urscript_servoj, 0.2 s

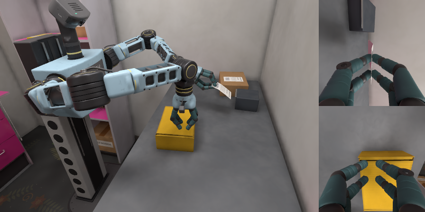R joints 109 23 -107 77 -71 85 48, 538 -98 913, 0 0 -100, -100 -5 0, 14, tips 18 -15 131, 19 15 131, -19 15 131, -19 -15 131. L joints 112 52 -119 111 31 -49 -92, 642 202 954, 89 -5 -45, 45 -3 89, 0, tips 19 6 130, 19 -5 131, -19 -6 130, -19 5 131. Torso joints 583. Base. Camera 621 -690 1342, -25 83 -50, 97 25 -7
servoj([1.9059, 0.3978, -1.8645, 1.3420, -1.2352, 1.4878, 0.8344]) # right
rq_move(223) # right
set_thumb([0.018, -0.015, 0.131]) # right
set_index([0.019, 0.015, 0.131]) # right
set_middle([-0.019, 0.015, 0.131]) # right
set_ring([-0.019, -0.015, 0.131]) # right
servoj([1.9604, 0.9087, -2.0834, 1.9451, 0.5327, -0.8534, -1.6109]) # left
rq_move(255) # left
set_thumb([0.019, 0.006, 0.130]) # left
set_index([0.019, -0.005, 0.131]) # left
set_middle([-0.019, -0.006, 0.130]) # left
set_ring([-0.019, 0.005, 0.131]) # left
set_torso([0.583])
set_base([0.000, 0.000, 0.0000])

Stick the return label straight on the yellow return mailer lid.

servoj([1.9063, 0.3988, -1.8645, 1.3435, -1.2357, 1.4869, 0.8351]) # right
rq_move(224) # right
set_middle([-0.019, 0.016, 0.131]) # right
set_ring([-0.019, -0.016, 0.131]) # right
servoj([1.9517, 0.8060, -2.0306, 2.0976, 0.5336, -1.1071, -1.4740]) # left
rq_move(254) # left
set_thumb([0.019, -0.009, 0.123]) # left
set_index([0.019, 0.018, 0.117]) # left
set_middle([-0.019, 0.014, 0.118]) # left
set_ring([-0.019, -0.018, 0.117]) # left
set_base([0.000, 0.000, 0.0001])
